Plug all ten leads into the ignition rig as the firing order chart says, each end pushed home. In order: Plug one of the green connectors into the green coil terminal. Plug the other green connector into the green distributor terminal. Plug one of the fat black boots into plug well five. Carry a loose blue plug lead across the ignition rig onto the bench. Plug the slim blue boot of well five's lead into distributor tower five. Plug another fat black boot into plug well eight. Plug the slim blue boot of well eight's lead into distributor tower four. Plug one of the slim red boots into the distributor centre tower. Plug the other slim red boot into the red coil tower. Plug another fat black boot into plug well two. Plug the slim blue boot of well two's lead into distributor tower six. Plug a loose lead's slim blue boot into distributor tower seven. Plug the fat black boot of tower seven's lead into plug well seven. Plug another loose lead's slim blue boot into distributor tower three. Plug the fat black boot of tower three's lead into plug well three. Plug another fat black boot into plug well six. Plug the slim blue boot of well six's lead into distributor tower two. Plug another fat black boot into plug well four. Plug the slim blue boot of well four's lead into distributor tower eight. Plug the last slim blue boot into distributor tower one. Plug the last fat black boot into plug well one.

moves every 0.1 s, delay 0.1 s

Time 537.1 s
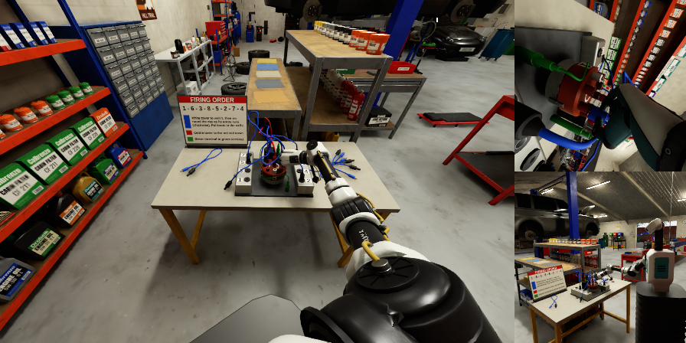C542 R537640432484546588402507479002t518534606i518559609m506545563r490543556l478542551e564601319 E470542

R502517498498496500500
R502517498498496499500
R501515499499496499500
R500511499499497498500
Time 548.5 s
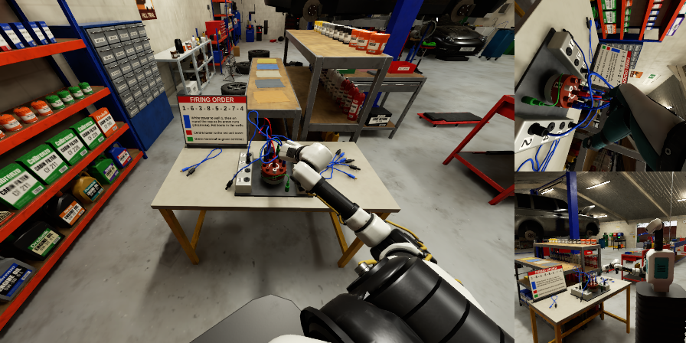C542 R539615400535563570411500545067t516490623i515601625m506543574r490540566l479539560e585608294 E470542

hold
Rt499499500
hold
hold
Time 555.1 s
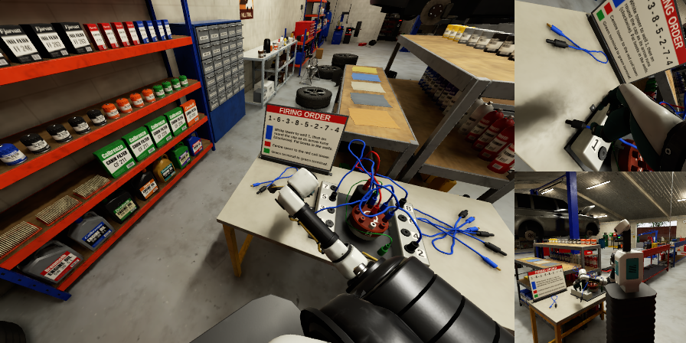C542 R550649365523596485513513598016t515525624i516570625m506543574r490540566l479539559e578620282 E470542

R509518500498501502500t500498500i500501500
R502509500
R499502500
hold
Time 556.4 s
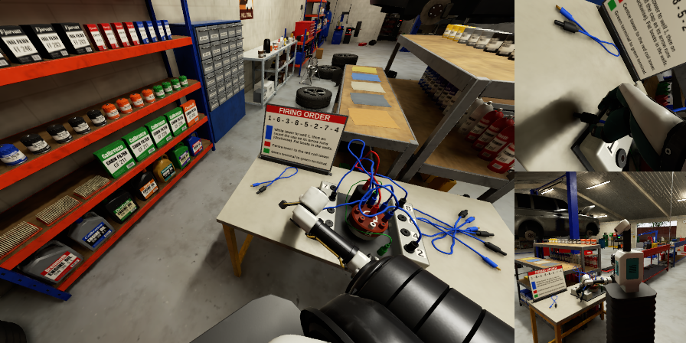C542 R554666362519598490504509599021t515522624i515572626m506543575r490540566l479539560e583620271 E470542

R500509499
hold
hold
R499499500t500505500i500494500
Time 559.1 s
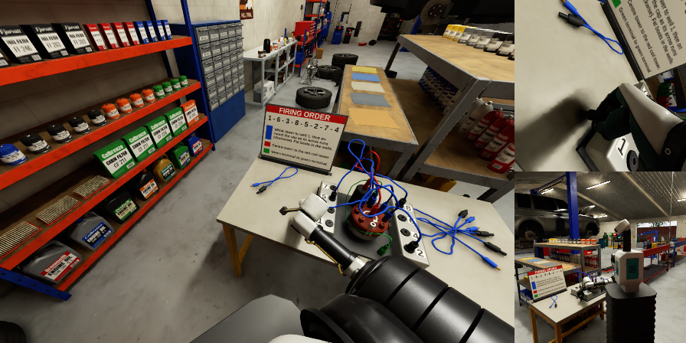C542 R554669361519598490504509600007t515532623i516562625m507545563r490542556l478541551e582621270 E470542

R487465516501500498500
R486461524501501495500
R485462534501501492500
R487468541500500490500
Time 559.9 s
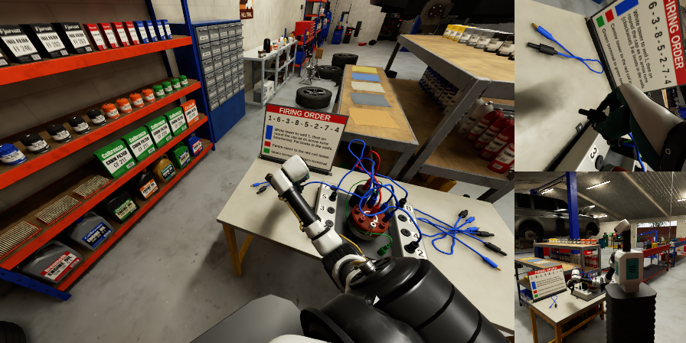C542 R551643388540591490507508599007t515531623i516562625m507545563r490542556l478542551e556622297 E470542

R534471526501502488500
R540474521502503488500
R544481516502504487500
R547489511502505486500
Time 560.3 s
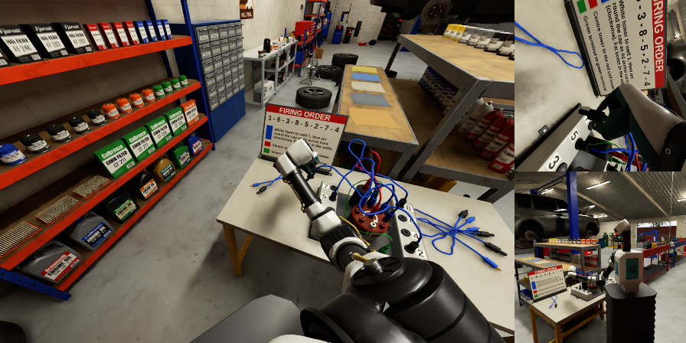C542 R567633397554584489512505599006t515532623i516562625m507545563r490542556l478542551e559616306 E470542

R548499506502505484500
R547508502501505483500
R543518498501505484500
R538524497501504486500
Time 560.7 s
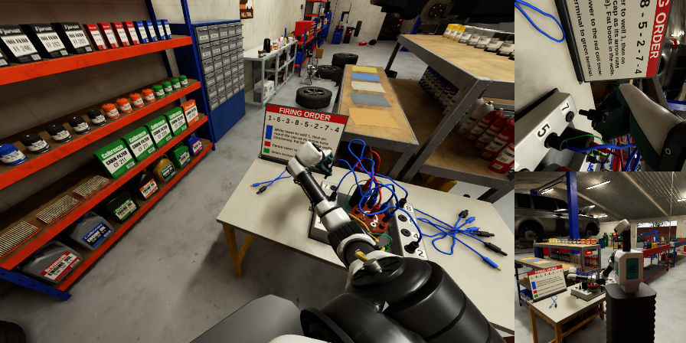C542 R587636399570570485520501598006t515532623i516562625m507545563r490542556l478542551e564614305 E470542

R525526496501502491500
R513522497
R504512497
R501504498500500499500
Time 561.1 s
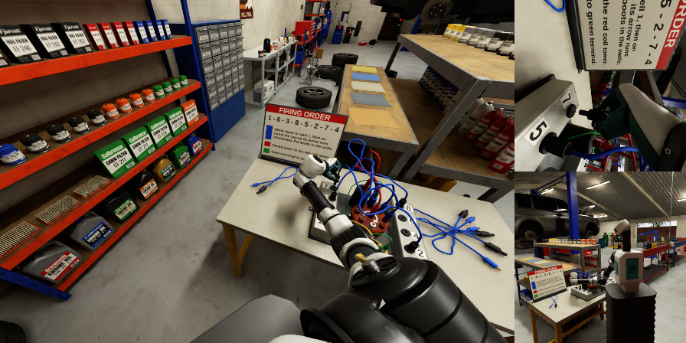C542 R595645398575565484522499597006t515532623i516562625m507545563r490542556l478542551e564616303 E470542

hold
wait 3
R500497499
hold
R500497499
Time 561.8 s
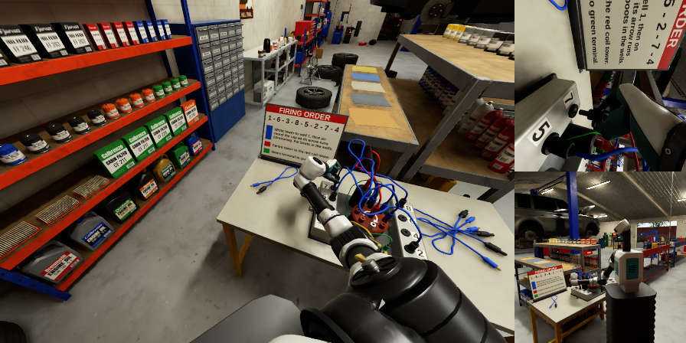C542 R595645398575564484522499597006t515532623i516562625m507545563r490542556l478542551e564616303 E470542

hold
hold
R500499498501500502500
R500501497
R500504497501500502500
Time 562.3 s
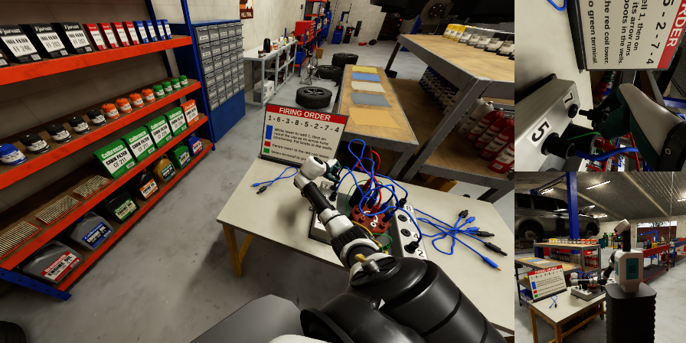C542 R595646397574565484522498597006t515532623i516562625m507545563r490542556l478542551e565616302 E470542

R499506498
R499506498
R500504499
R500503499
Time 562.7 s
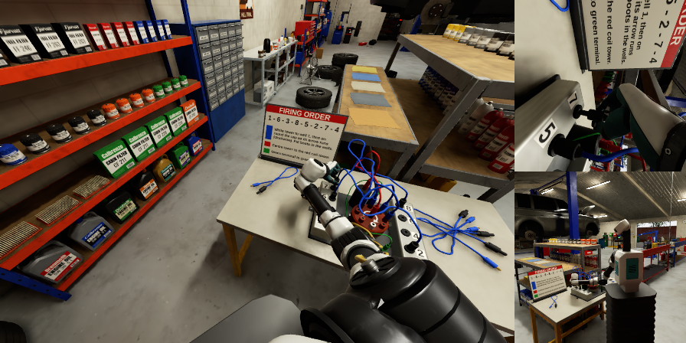C542 R595649397573566484522498597006t515532623i516562625m507545563r490542556l478542551e565616302 E470542

R499502499
hold
hold
hold
R500501499501503502500
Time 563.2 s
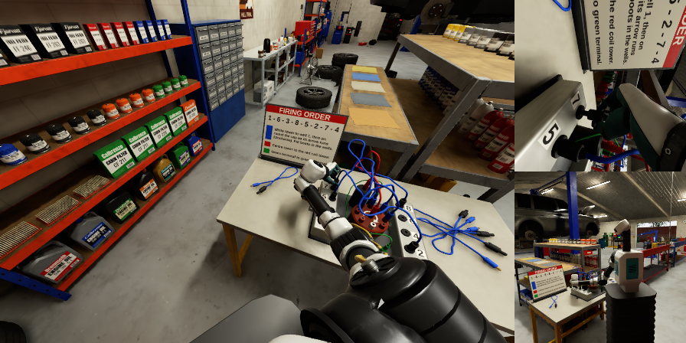C542 R595650397573566484522498597006t515532623i516562625m507545563r490542556l478542551e564617302 E470542

R500504499501505503500
R500507499502506502500
R499510499503507500500t507539479i510456473r500501500
R498513498503508500500
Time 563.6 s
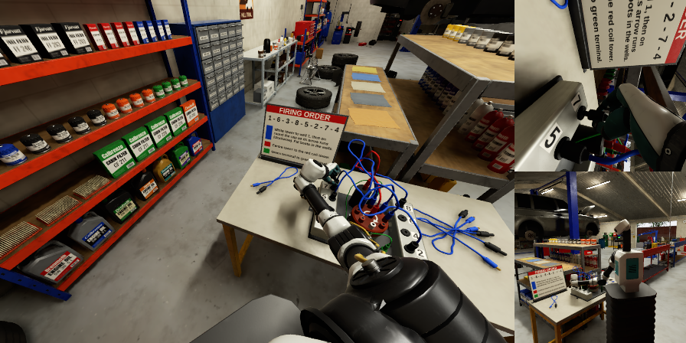C542 R595651397571568481529496596006t514532623i515562626m507545563r490542556l478542551e561616304 E470542

R498512499503508499500
R498514498502509500500t507541478
R499516499500511501500
R500512500499511501500
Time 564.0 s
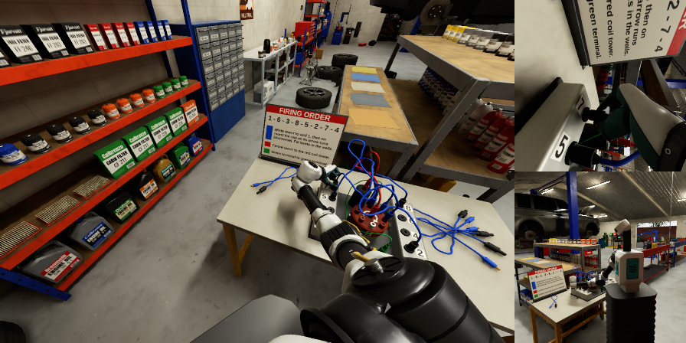C542 R595655398569568476541492591005t512534623i515564626m507545563r490543556l478542551e555615309 E470542

R499508500499510501500
R500505499498507501500
R501502499496503502500
R501499499496501503500
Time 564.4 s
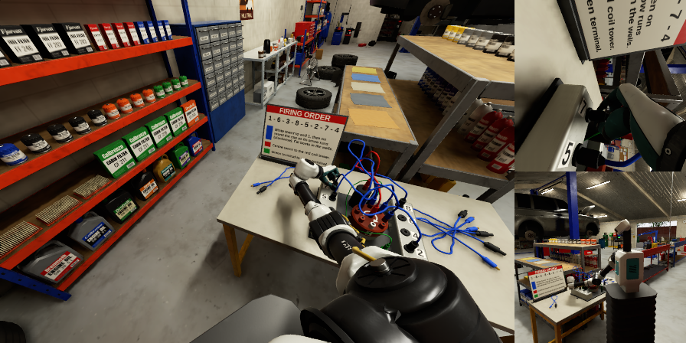C542 R595655398566568467551492586006t510533623i515563625m507545563r490543556l478542551e551611314 E470542

R501497498496500503500
R501497498
hold
hold
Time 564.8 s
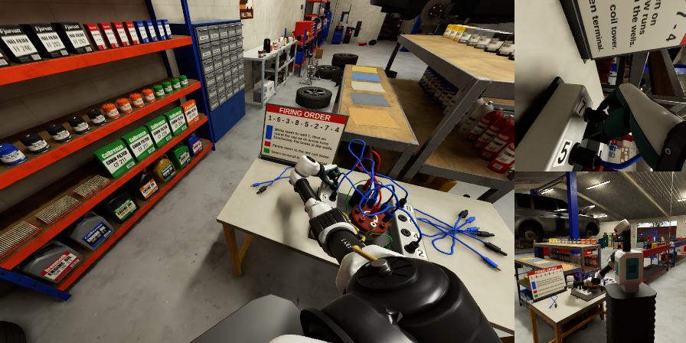C542 R595654398564568465551497586006t512533623i515563625m507545563r490543556l478542550e551611314 E470542

R500495498
R500494498t508540480i509457476
R500495499t506530487i507466484m500500502r500499502l500499501
R500497499t502508498i502489496m500499507r500499504l501498505
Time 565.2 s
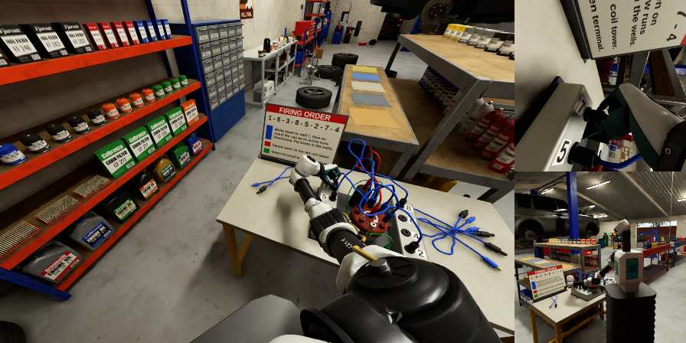C542 R595654397563569464551498586006t514532623i515563625m507545563r490543556l478542550e551611313 E470542

R500498499501500500500t501492501i500507500r500497507l501498508
Rt501491500i500510500m500499509r500498508l501499505
Rt501490500i499511500
R498497499t500494500i499505500r500500502l500500502
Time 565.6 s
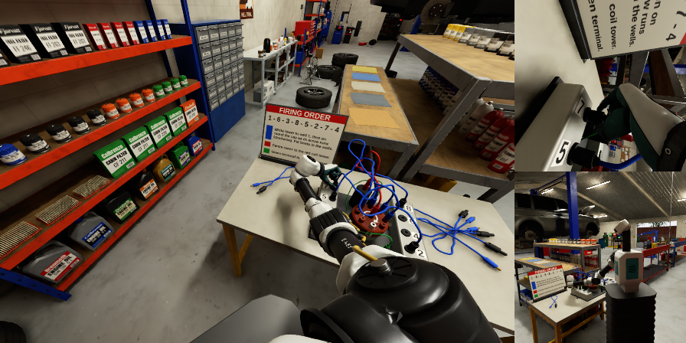C542 R595654398563569465551497586016t515525624i516569625m507543572r490540564l478540557e551611314 E470542

R493491501t500499500r500500501l500499502
R488482504i500499500l500500502
R482472508i500499500l501500501
R477465510
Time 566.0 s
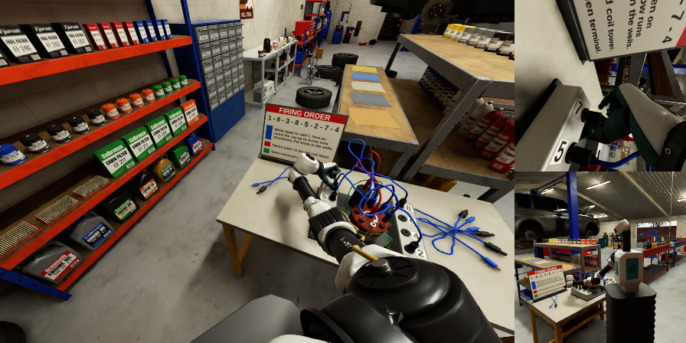C542 R592650399563569465551497586021t515522624i515572625m507543574r490540566l478539559e549610316 E470542

R475462511
R477462510
R482469508
R488478505
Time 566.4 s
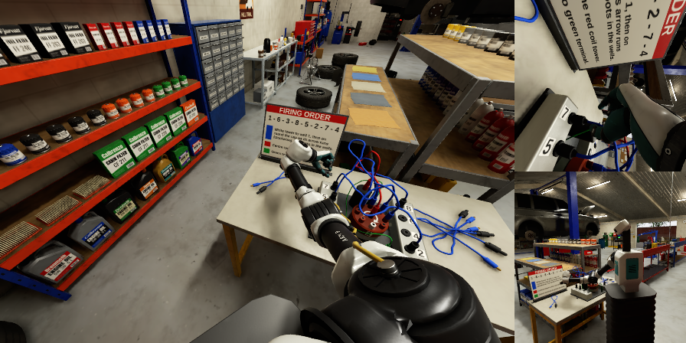C542 R583636404563569465551497586020t515522624i515572625m507543574r490540566l479540559e544605321 E470542

R494488501
R498494499
hold
hold
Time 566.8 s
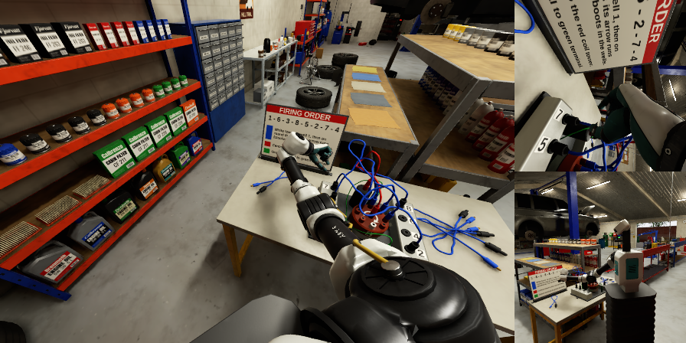C542 R581632405563569465551497586020t515522624i515572625m507543574r490540566l479540559e542604322 E470542

R490492499500498502500t500503500i501497500
R480488500500495506500t501516497i502484497m500500498r500501498l500500498
R467489500500492510500t500505499i501495499m499500500r500501500l500499500
R460495499500490513500t501518495i502483495m500500498r500501498l500500498
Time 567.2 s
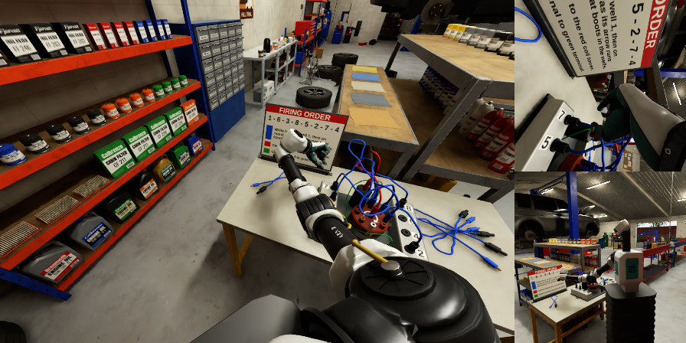C542 R574629406560573468546501589005t516532623i516562624m506543573r490540565l479539558e541605321 E470542

R456500498500489514500t499493502i498507502m500500502r500500501l500500501
R457503496500489515500
R458505493500489515500i498511503
R459506492500489515500
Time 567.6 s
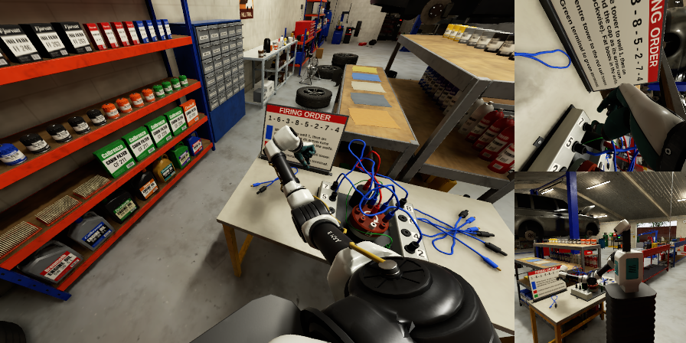C542 R556631406548585477530508595014t515526624i515567625m507543574r490540566l478539559e538609318 E470542

R460507491499489515500
R460508490499489516500
R459508489500489516500
R460508490500489516500
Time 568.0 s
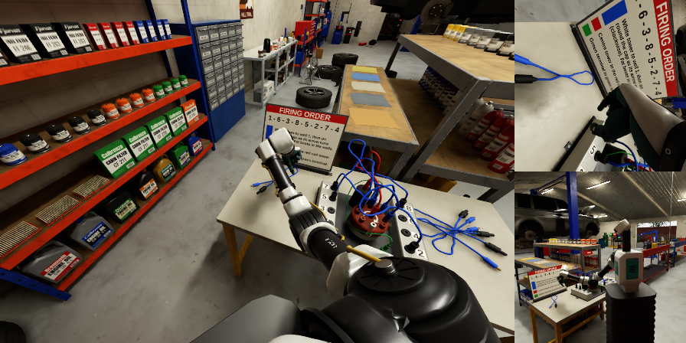C542 R539636403532593484513513598016t515525625i515568625m507543574r490540566l478539559e537613314 E470542

R459508490500489516500
R459508490500489515500
R459508490500490515500
R459509491499489516500
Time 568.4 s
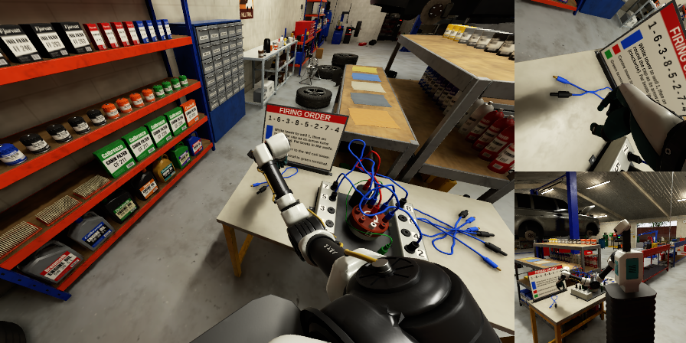C542 R521640400514598487494513599016t515525625i515568625m507543574r490540566l478539559e535617310 E470542

R460509490499489516500
R462508490500489515500
R469506491500492512500
R478502494500495509500
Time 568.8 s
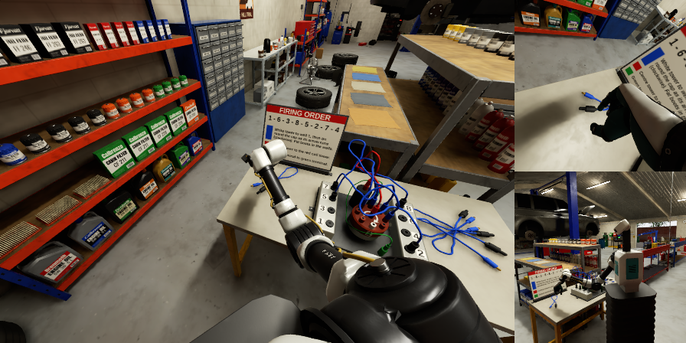C542 R505644397496599488478511597016t515525625i515568625m507543574r490540566l478539559e534619307 E470542

R489500496500497505500
hold
hold
R500498499
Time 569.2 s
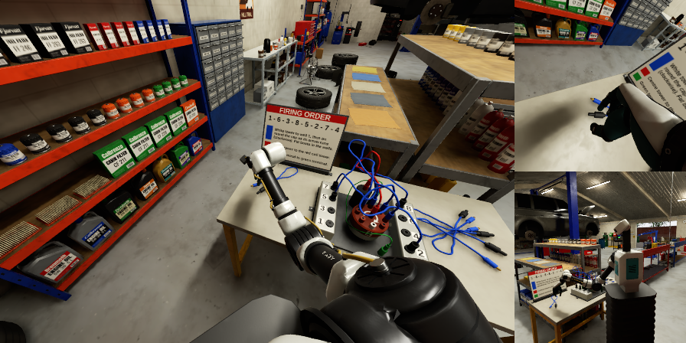C542 R503644396492599487475510596016t515525625i515568625m507543574r490540566l478539559e534619306 E470542

hold
Rt500499500i500502500
Rt500491502i499511502
Rt500478501i499524501
Rt500469499i500531498
Rt500472497i501526496
